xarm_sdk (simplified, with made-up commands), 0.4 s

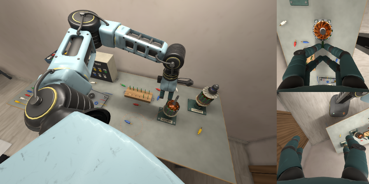R 273 -389 589, 0 0 -100, 0 100 0, 112, tips 19 -66 131, 19 66 131, -19 66 131, -19 -66 131. L 412 138 222, 3 -8 -100, -91 -42 1, 2, tips 19 9 131, 19 -10 131, -19 -6 130, -19 6 130. Base. Head 42 54. Camera 107 48 649, 43 39 -81, 67 -74 0
right.set_servo_cartesian([272.8, -388.9, 589.0, 179.9, -0.1, -179.9])
right.set_gripper_position(850)
right.move_thumb(18.6, -65.8, 131.2)
right.move_index(18.6, 65.7, 131.2)
right.move_middle(-18.6, 65.7, 131.2)
right.move_ring(-18.6, -65.7, 131.2)
left.set_servo_cartesian([412.1, 137.6, 221.8, 179.6, -5.1, -65.0])
left.set_gripper_position(16)
left.move_thumb(18.6, 8.5, 130.7)
left.move_index(18.6, -9.7, 130.8)
left.move_middle(-18.6, -5.9, 130.1)
left.move_ring(-18.6, 5.9, 130.3)
base.move(0.0, 0.0, 0.0)
head.move(42.1, 54.0)

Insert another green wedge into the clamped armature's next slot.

right.set_servo_cartesian([272.7, -388.2, 589.3, 179.9, -0.1, -179.9])
left.set_servo_cartesian([413.0, 135.5, 213.5, 179.6, -5.5, -65.0])
left.set_gripper_position(0)
left.move_thumb(18.6, 1.5, 128.0)
left.move_index(18.6, 1.4, 126.4)
left.move_middle(-18.6, 1.6, 126.6)
left.move_ring(-18.6, -3.1, 126.2)
base.move(0.0, -0.1, 0.0)
head.move(42.0, 54.0)
